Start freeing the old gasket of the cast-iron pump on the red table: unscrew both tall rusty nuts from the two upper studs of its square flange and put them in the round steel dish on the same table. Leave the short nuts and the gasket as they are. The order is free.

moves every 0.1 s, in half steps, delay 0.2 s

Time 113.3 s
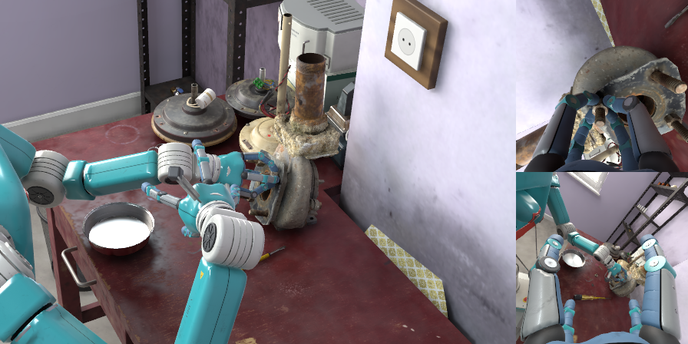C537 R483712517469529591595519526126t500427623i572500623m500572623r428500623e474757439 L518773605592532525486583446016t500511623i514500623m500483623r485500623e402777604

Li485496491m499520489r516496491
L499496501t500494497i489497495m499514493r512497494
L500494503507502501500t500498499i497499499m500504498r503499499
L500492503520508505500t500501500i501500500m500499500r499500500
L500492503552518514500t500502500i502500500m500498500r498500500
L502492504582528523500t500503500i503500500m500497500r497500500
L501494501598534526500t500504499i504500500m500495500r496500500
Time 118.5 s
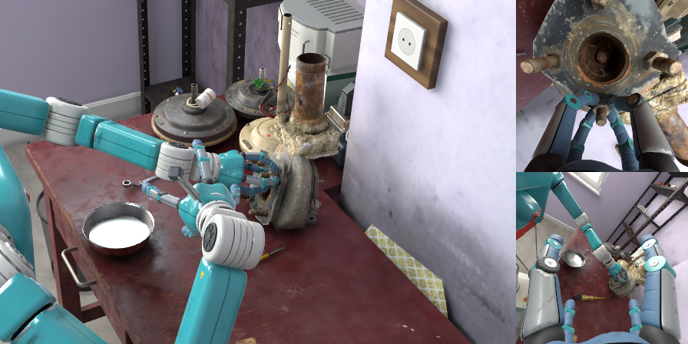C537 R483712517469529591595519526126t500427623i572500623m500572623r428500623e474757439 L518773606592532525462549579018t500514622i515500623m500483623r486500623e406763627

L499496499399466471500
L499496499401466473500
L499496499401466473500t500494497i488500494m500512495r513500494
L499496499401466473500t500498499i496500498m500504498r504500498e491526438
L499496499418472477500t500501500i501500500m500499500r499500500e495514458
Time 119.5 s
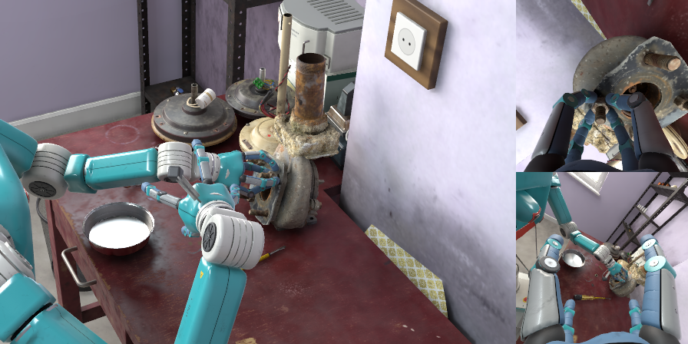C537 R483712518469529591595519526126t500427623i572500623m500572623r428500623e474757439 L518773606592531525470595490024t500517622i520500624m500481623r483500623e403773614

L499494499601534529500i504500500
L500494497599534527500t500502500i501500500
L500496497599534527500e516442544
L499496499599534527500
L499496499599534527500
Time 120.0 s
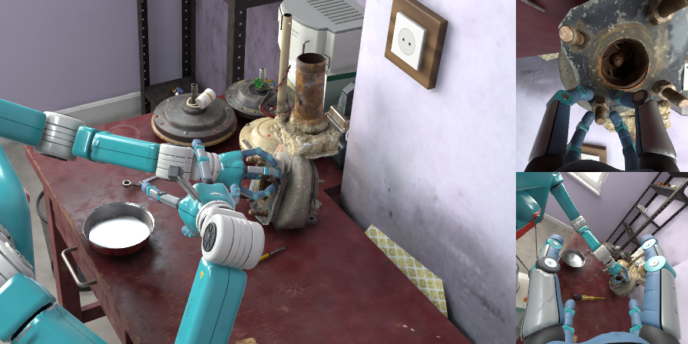C537 R483712518469529591595519526126t500427623i572500623m500572623r428500623e474757439 L518773606592531525464539585036t500524623i525500623m500475623r475500624e407760629

L499496499601534529500
L499496499601534529500
L499496499599534527500e519432512
L499496499599532527500
L499496499599532527500
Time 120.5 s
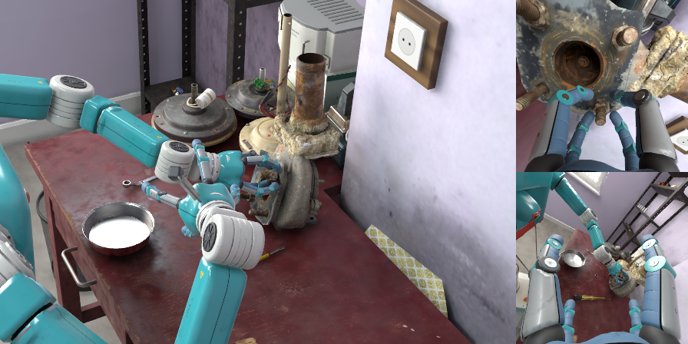C537 R483712518469529591595519526126t500427623i572500623m500572623r428500623e474757439 L518773606592531525492453588036t500524623i525500623m500475623r475500624e412743635

L499498499601534529500
L499498499601534529500e519430485
L500496497599534527500
L498496496599534527500
L497498497599532527500
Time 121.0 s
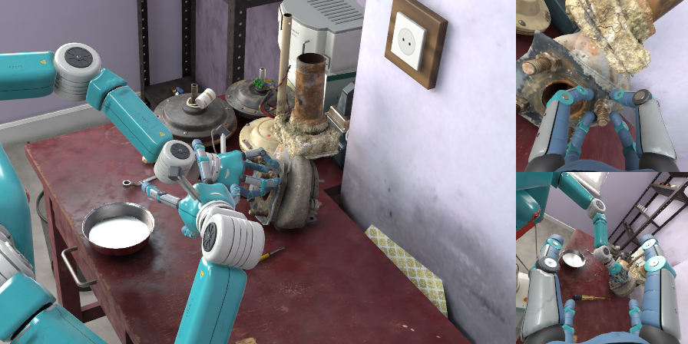C537 R483712518469529591595519526126t500427623i572500623m500572623r428500623e474757439 L518773606592531525530405509036t500524623i525500623m500475623r475500624e417724632

L499498499599532527500
L500496497602534527500t500495500i495500500m500505500r506500500
Re500498500 L499496499601534529500e514446445
L499496499591528525500t500495500i495500500m500505500r506500500e509458451
L499496499552516514500t500495500i495500500m500505500r506500499
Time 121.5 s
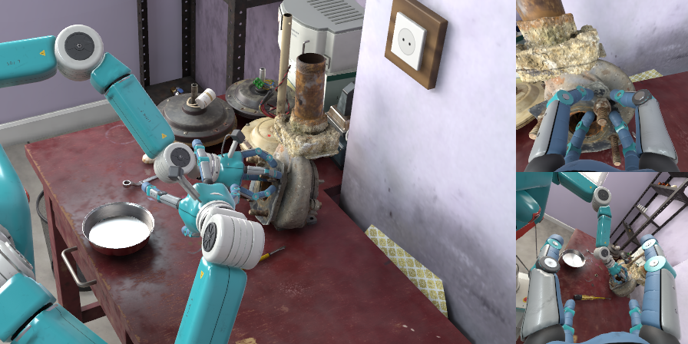C537 R483712518469529591595519526126t500427623i572500623m500572623r428500623e474757439 L518774606592532524536460416030t500521623i522500623m500478623r478500624e421709621

L499498499517506505500t500495500i495500500m500505500r506500499
L497498500t500495500i495500500m500505500r506500500
Lt500499500i495500500m500506500r500500499
L499496499489496498500t500501500i494500500m500501500r499500500
L499498499453484487500t500495498i495500497m500507497r507500497
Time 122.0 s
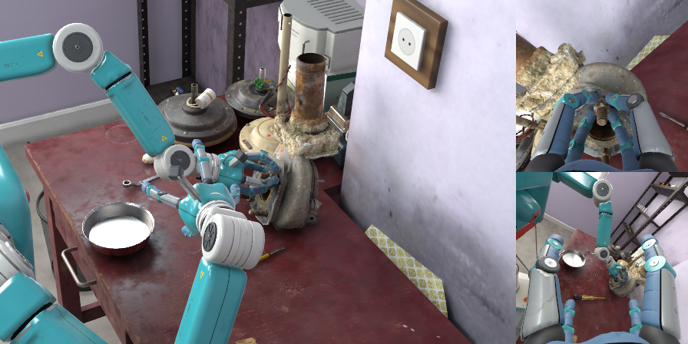C537 R483712518469529591595519526126t500427623i572500623m500572623r428500623e474757439 L518774606592531525531484406020t500516624i516500624m500483624r484500624e422707617

L499498499417472476500t500491496i489500494m500513493r514500494
L500498500402468474500t500489495i485500491m500517491r518500492
L499496501398468473500t500491495i486500492m500515492r515500493
L497496500399466471500t500490495i485500492m500515492r516500492
L497496500399466471500t500493496i488500494m500512494r513500494
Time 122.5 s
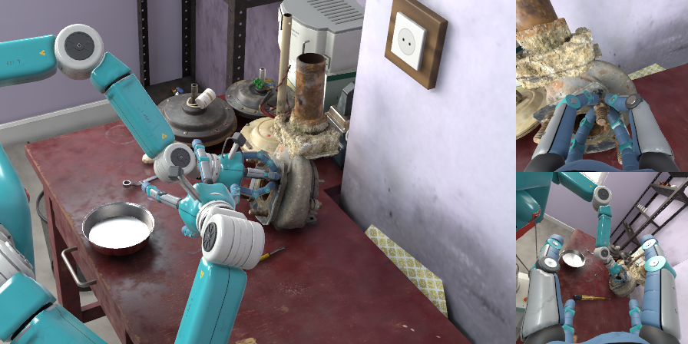C537 R483712518469529591595519526126t500427623i572500623m500572623r428500623e474757439 L518774606591532525540429443017t500514623i515500623m500484623r484500623e419717628

L499496501401466473500t500492496i487500493m500514493r514500493
L499496501401466473500t500493496i489500494m500512494r513500494
L499496501399466471500
L499496501399466471500m501512494
L499496501402466471500t500492497i488500494m501513494
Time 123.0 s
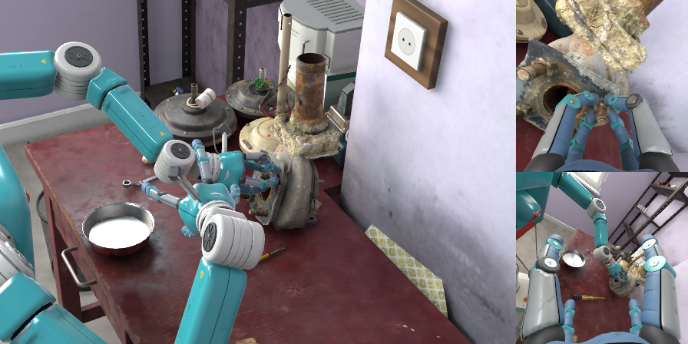C537 R483712517469529591595519526126t500427623i572500623m500572623r428500623e474757439 L518773606591532525521411540017t500514622i515500623m500484623r484500623e414735635

L499496501399466471500t500491496i486500493m501515492r515500492e483562495
L499496501399466471500m501516492r516500492
L499496501401466473500t500490495i484500492m501518491r518500491
L499496501401466473500i484500491m501517491
L499496501401466473500m501517491
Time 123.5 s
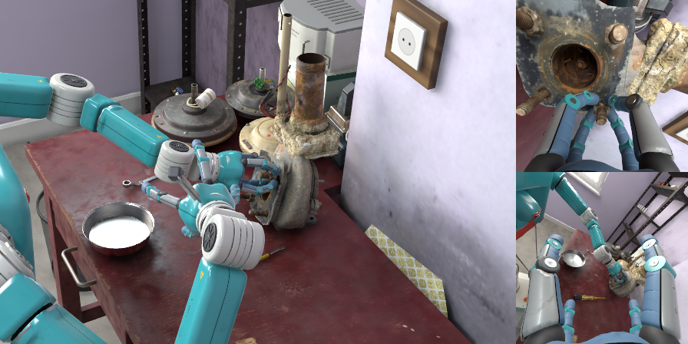C537 R483712517469529591595519526126t500427623i572500623m500572623r428500623e474757439 L518773605592532524477492597017t500514623i515500623m500484623r485500623e409753633

L499496501402466471500m501517491
L500496500402466471500m501517491
L500496500401466473500m502517491e486546453
L499496501399466471500m502517491
L500496500399466471500m502517491r517499491
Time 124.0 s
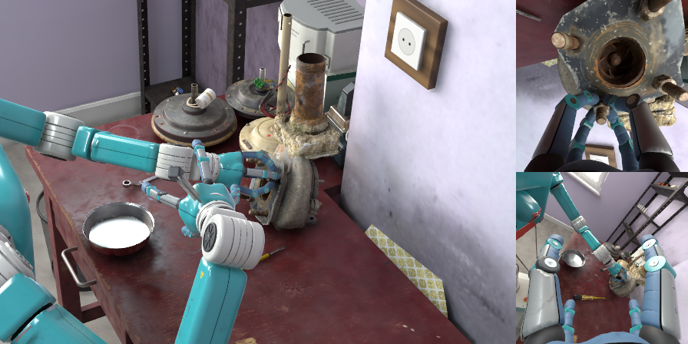C537 R483712517469529591595519526126t500427623i572500623m500572623r428500623e474757439 L518773605592532524460577549016t500514623i515500623m500484623r485500623e404769622

L500496500399466471500t500492496i489500494m501512494r512500494
L500496500401466473500t500498499i496500499m500504499r504500499
L500496500421472477500t500501500i501500500m500499500r499500500e495514458
L499496499494498497500t500502500i502500500m500498500r498500500
L499494499565522518500t500503500i502500500m500497500r496500500
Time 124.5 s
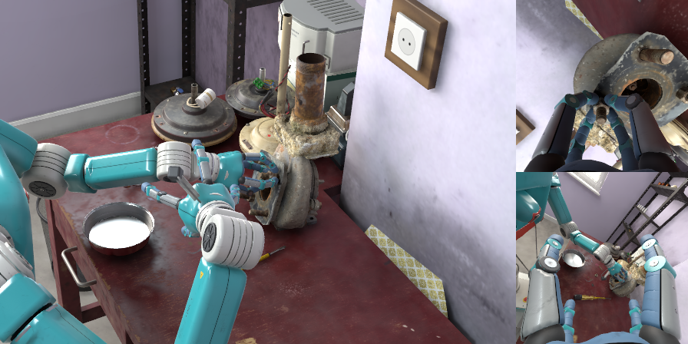C537 R483712517469529591595519526126t500427623i572500623m500572623r428500623e474757439 L518773606592532525479590463018t500515623i516500623m500484624r485500623e401777606

L500492497596534525500t500504500i503500499m500496500r495500500
L498494496602536527500t500507500i506500499m500492500r492500500e514460569
L498496496602534527500t500506500m500494499
L499496499601534529500i504500500
L499496499601534529500t500502500m500499500
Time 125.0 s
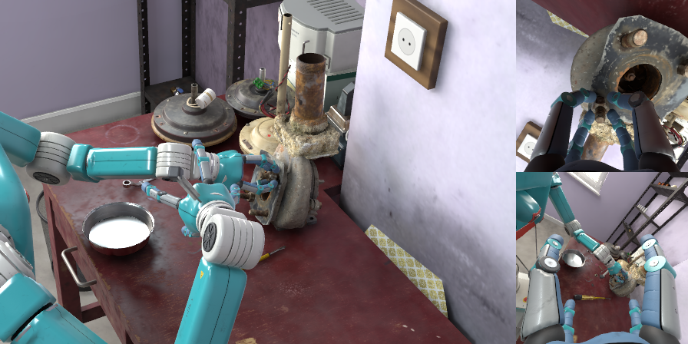C537 R483712518469529591595519526126t500427623i572500623m500572623r428500623e474757439 L518772606592531525461583540033t500523623i523500623m500477623r478500623e404769621

L499496499599534527500
L500496497599534527500e519436541
L500496497599534527500
L500496500601534529500
L499496499598534529500
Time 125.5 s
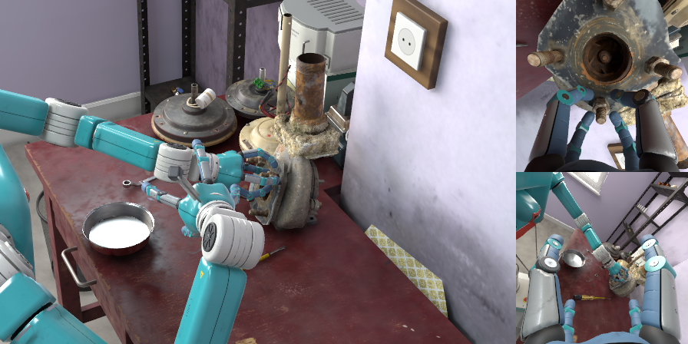C537 R483712518469529591595519526126t500427623i572500623m500572623r428500623e474757439 L518773605592531525473501596036t500525623i525500623m500475623r476500623e409753633

L499496499599534527500
L499496499599534527500
L499496499601534529500
L499496499601532529500e521428489
L500496497599532527500
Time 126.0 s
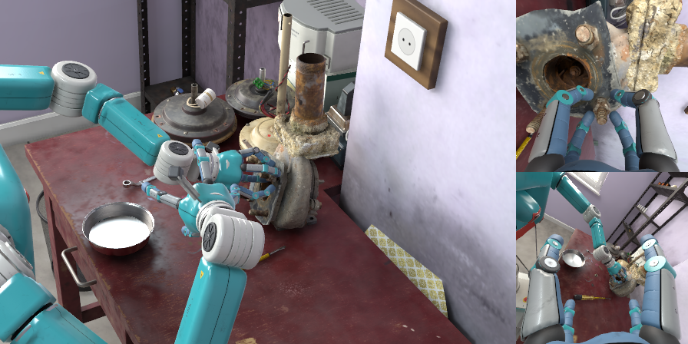C537 R483712518469529591595519526126t500427623i572500623m500572623r428500623e474757439 L518773606592532524513419557036t500525623i525500623m500475623r476500623e414735636

L498496496599534527500
L497498497601534529500
L499496499599534527500
L500496497599534527500e518440457
L498498496599532527500t500495500i495500500m500505500r505500500
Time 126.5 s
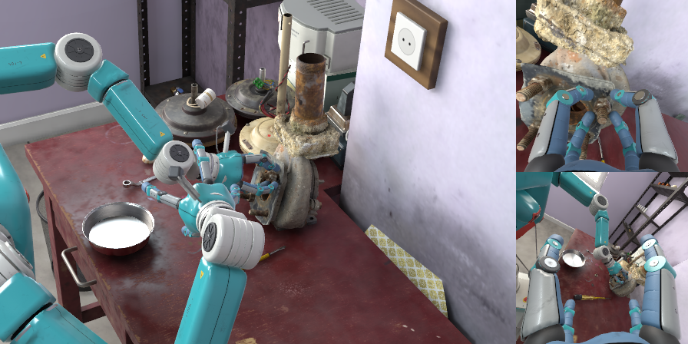C537 R483712518469529591595519526126t500427623i572500623m500572623r428500623e474757439 L517773606592531525538413469036t500525623i525500623m500475623r476500623e418718629

L497498497602532527500
L497498500591530525500t500495500i495500500m500505500r505500500
L500496500552518514500t500495500i495500500m500506500r505500500e503482479
L499496499517506505500t500495500i495500500m500505500r505500500
Lt500495500i495500500m500506500r505500500
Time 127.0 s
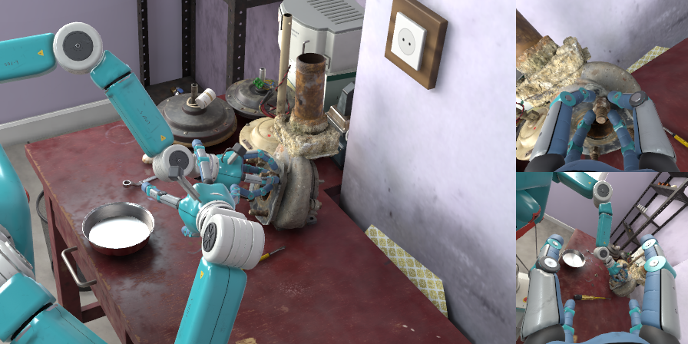C537 R483712517469529591595519526126t500427623i572500623m500572623r428500623e474757439 L517773606592531524531483407024t500518623i519500623m500481623r481500623e421706618

Lt500495500i495500500m500506500r503500500
L499496499489496498500t500499499i497500498m500503498r503500498
L500496500453484487500t500495497i491500495m500510495r510500495
L500498500415472478500t500491495i485500492m500516491r516500492
L497496500401468473500t500489494i484500492m500518490r517500491
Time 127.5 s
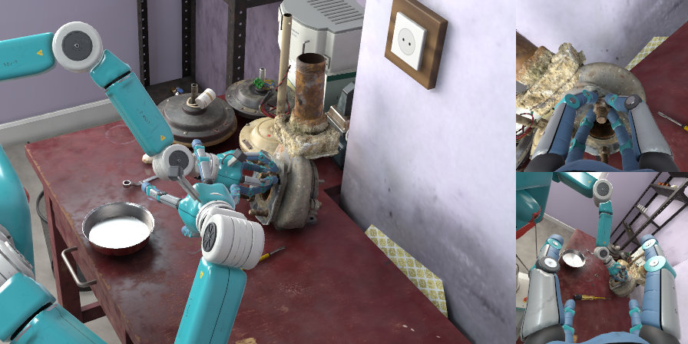C537 R483712517469529591595519526126t500427623i572500623m500572623r428500623e474757439 L517773606592532525535468412018t500515623i516500623m500484624r484500623e421708620

L497496500399466471500
L497496500401466473500
L497496500401468473500
L497496500399466471500
L497496500399466471500
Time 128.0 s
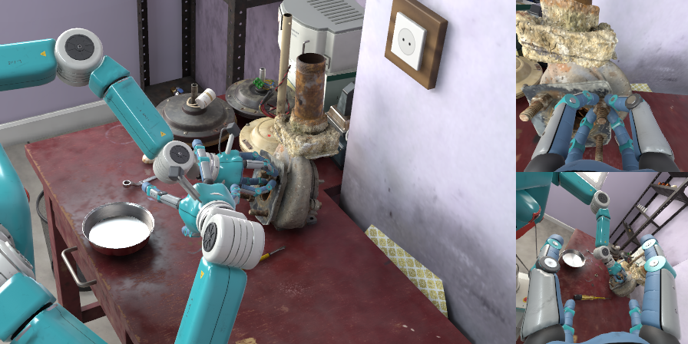C537 R483712518469529591595519526126t500427623i572500623m500572623r428500623e474757439 L518773606591532525537409479016t500514623i515500622m500485623r484500623e417724632

L499496501401468473500
L499496501401468473500
L499496501401466473500e483562501
L499496501399464471500
L499496501399466471500
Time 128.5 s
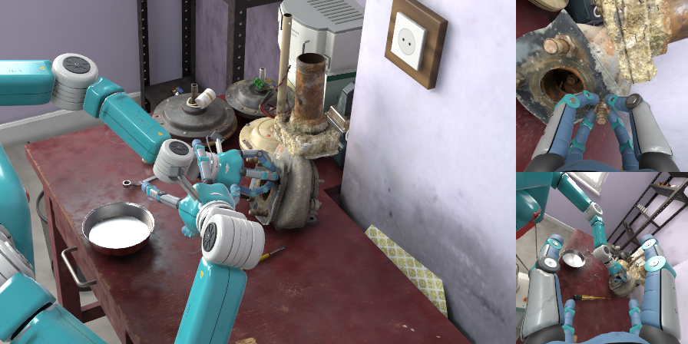C537 R483712518469529591595519526126t500427623i572500623m500572623r428500623e474757439 L517773605592532524505431572016t500514622i515500622m500485623r485500623e412742636

L499496501399466471500
L499494501401466473500
L499494501401466473500
L499496501401464473500e484554464
L499496501401464473500
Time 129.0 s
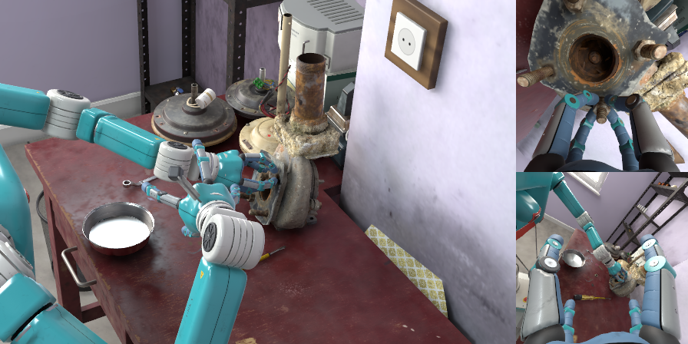C537 R483712517469529591595519526126t500427623i572500623m500572623r428500623e474757439 L517773605592532524468522592016t500514622i515500623m500485623r485500622e407761629

L499496501399466471500
L499496501401466470500
L499496501399464471500
L497496500401464473500t500493497i489500495m500512494r511500495
L497496500401466473500t500498499i497500499m500504499r503500499e491524435
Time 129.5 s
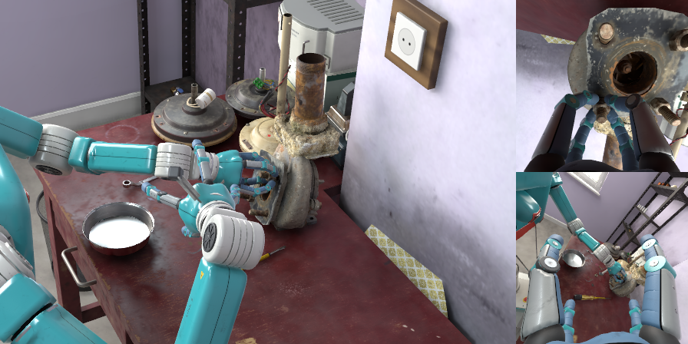C537 R483712517469529591595519526126t500427623i572500623m500572623r428500623e474757439 L518772605592532524465593510016t500514622i515500623m500485623r485500622e403774615

L499496501421472477500t500501500i501500500m500499500r499500500e495512458
L500496500493496496500t500502500i502500500m500498500r498500500
L500496497565522518500t500503500i502500500m500497500r496500500
L500496497596534528500t500504499i503500499m500495499r495500500e512470570
L500496497602536527500t500507500i506500499m500493500r493500500
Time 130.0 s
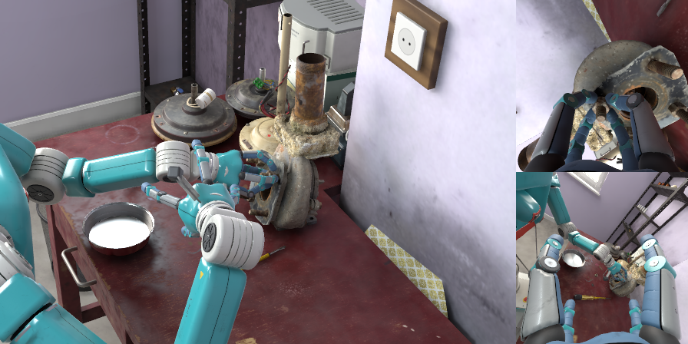C537 R483712517469529591595519526126t500427623i572500623m500572623r428500623e474757439 L517772606591532525476592470021t500517623i519500624m500483624r484500623e402776610

L499494499602536527500t500506500m500494500
L500494497601536529500i504500500r496500500
L499496499601534529500i501500500
L499496499599534527500e517440547
L499496499599534527500
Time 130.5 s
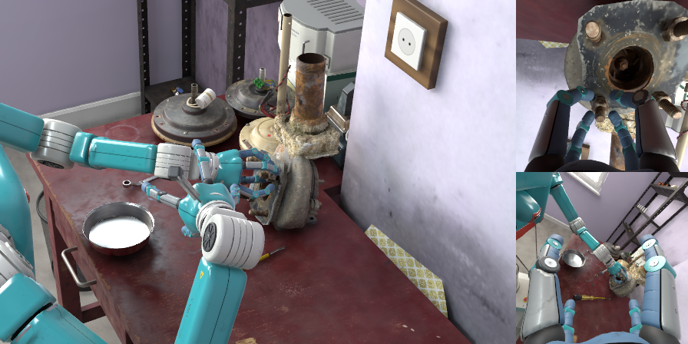C537 R483712518469529591595519526126t500427623i572500623m500572623r428500623e474757439 L517773606591532525461556573036t500524623i525500623m500475623r476500623e406764627

L499496499599534527500
L499496499599534527500
L499496499599534527500
L499496499599534527500e522428512
L500496497599534527500
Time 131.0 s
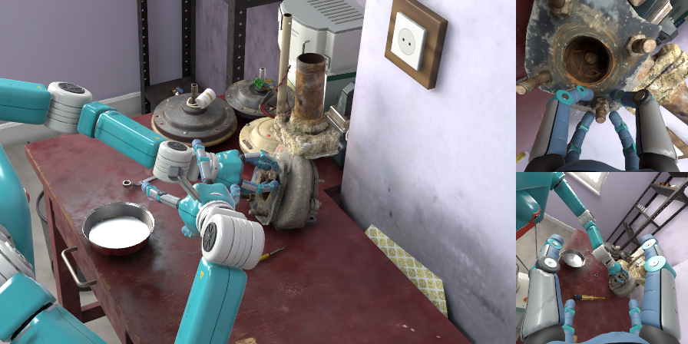C537 R483712518469529591595519526126t500427623i572500623m500572623r428500623e474757439 L517773606592531525488463592036t500524623i525500623m500475623r476500623e410747635

L499496499601532529500
L499498499601532529500
L499496499599534527500
L499496499599534527500
L498496496601534529500e518434471
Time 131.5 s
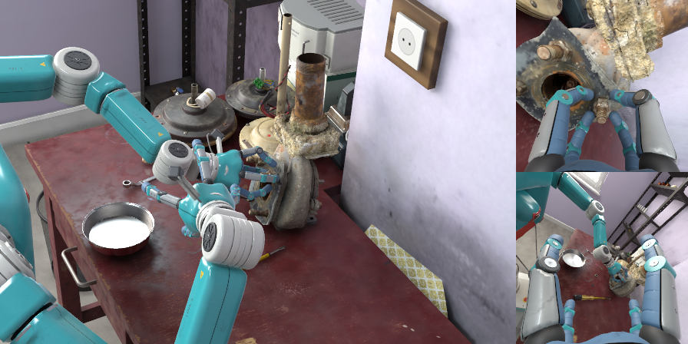C537 R483712518469529591595519526126t500427623i572500623m500572623r428500623e474757439 L517773606592531525524407530036t500524623i525500623m500475623r476500623e416728634

L498498496601534529500
L499496499599534527500
L499498499600534526500t500496500i496500500m500506499r504500500
L497498497599532527500m500506499
L497496497592530526500t500496500i496500500m500505500r504500501
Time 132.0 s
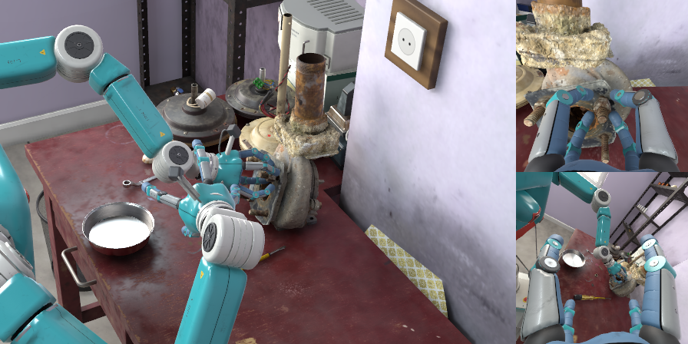C537 R483712518469529591595519526126t500427623i572500623m500572623r428500623e474757439 L517773606592531524539435435036t500524623i525500623m500475623r476500623e420712625

L499496499553518516500t500496500i496500500m500504500r504500500
Lt500496500i496500500m500504500r504500500
L500498500501500499500t500496500i495500500m500505500r505500500
Lt500496500i495500500m500505500r505500500
Lt500501500i495500500m500499500r505500500
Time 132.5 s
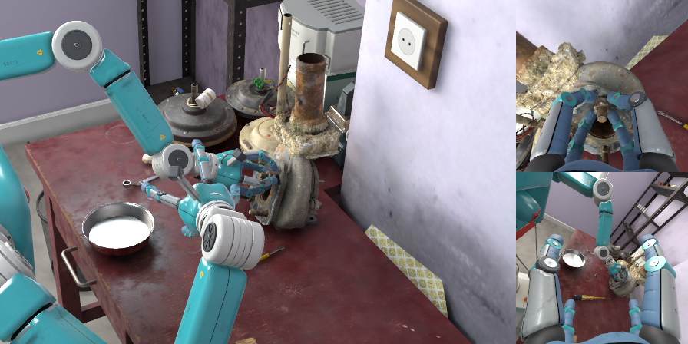C537 R483712518469529591595519526126t500427623i572500623m500572623r428500623e474757439 L517773606592532524531483406022t500517623i518500623m500483623r483500623e421706618

Li495500500r500500499
Lt500496499i497500499m500506498r505500498
L499496499473490494500t500491497i490500495m500513495r511500495
L499498499433478482500t500490496i489500493m500515494r514500494
L497498500407470475500t500492496
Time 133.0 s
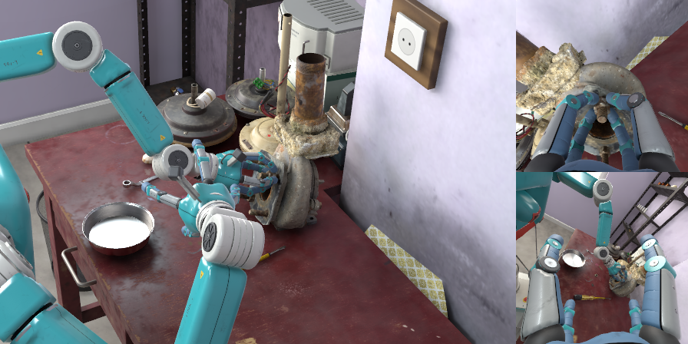C537 R483712517469529591595519526126t500427623i572500623m500572623r428500623e474757439 L517773606591532525535468412019t500515623i515500623m500484623r484500623e421707619

L497496500401468473500i489500494
L497496500399466471500t500491496i487500494m500514493r514500493
L497496500401466473500t500492497i489500495m500513494r512500494
L499496501401466473500t500492496i488500494m500514493r513500493
L499496501401466473500t500491496r514500493
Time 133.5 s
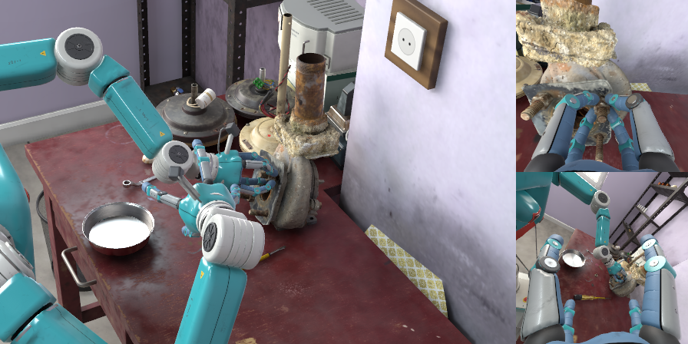C537 R483712518469529591595519526126t500427623i572500623m500572623r428500623e474757439 L517773605592532525535407490018t500515623i515500623m500484623r485500623e417722632

L499496501399466471500
L499496501399466471500t500491495i487500493m500516492r515500492
L499496501399466471500t500490495i486500493r516500492
L499496501401466473500t500489494i485500491m500518490r517500490e483562498
L499496501401466473500
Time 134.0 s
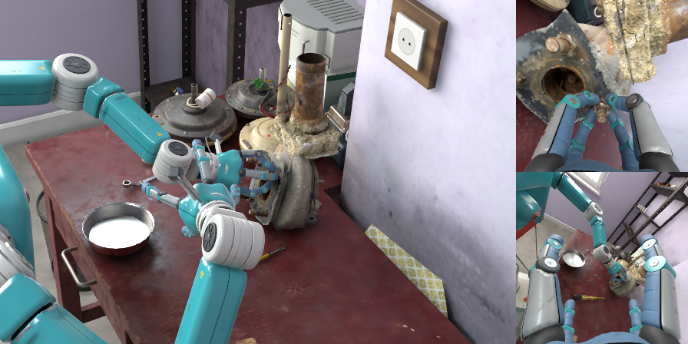C537 R483712517469529591595519526126t500427623i572500623m500572623r428500623e474757439 L517773605592532524505431572017t500515623i514500623m500484623r485500623e412741636

L499496501401466473500i485500492r517500491
L497496500401466473500
L497496500401466473500
L499498501399464471500
L497498500399464471500e484556458
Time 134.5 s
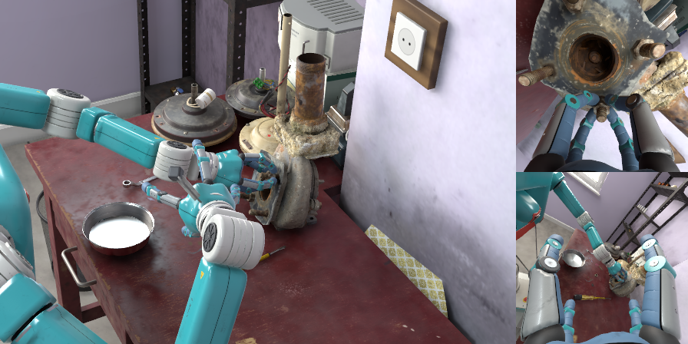C537 R483712517469529591595519526126t500427623i572500623m500572623r428500623e474757439 L517773605592532524466531589017t500515623i515500623m500484623r485500623e407759631

L497496500399466471500
L499496499401466473500
L499496499401466473500
L499496499401466473500t500490495i486499493m501517491r515499492
L499496499399464471500t500495498i493500497m501508496r508500497
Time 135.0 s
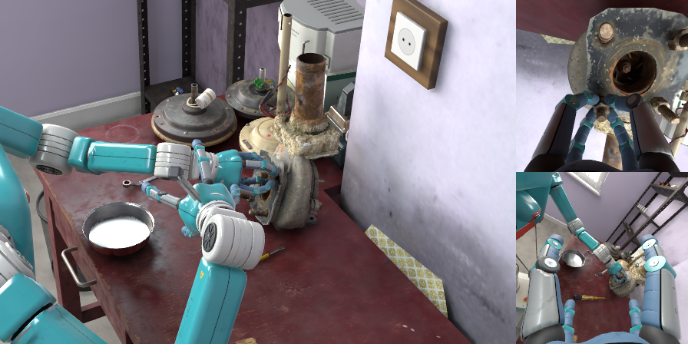C537 R483712517469529591595519526126t500427623i572500623m500572623r428500623e474757439 L517772605592532524465593511017t500515623i515500623m500485623r486500623e403773617

L499496499401466473500t500500499i499500500m500499500r499500500e492522437
L499496499453484487500t500501500i501500500m500498500r498500500e496504483
L500496500536512508500t500502500i502500500m500497500r497500500
L501494499588530522500t500504500i503500499m500497500r496500500
L500494497602536527500t500508500i506500499m500493500r492500500
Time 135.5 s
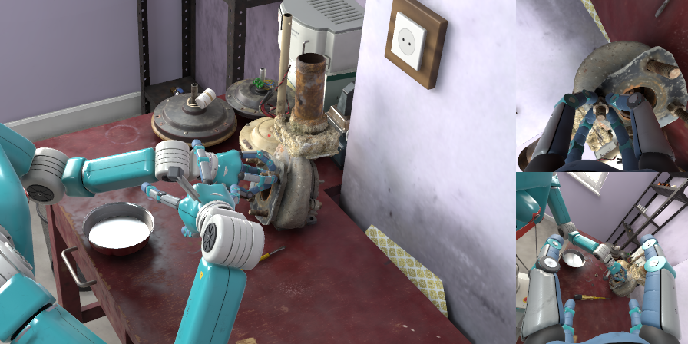C537 R483712517469529591595519526126t500427623i572500623m500572623r428500623e474757439 L517772606591532525476592470022t500517623i518500624m500482623r484500623e401776609

L498496496602536527500t500506500i506500499
L498496496601536529500t500504500e516452563
L498494496599534527500i502500500r497500500
L499496499601534529500
L499496499599534527500
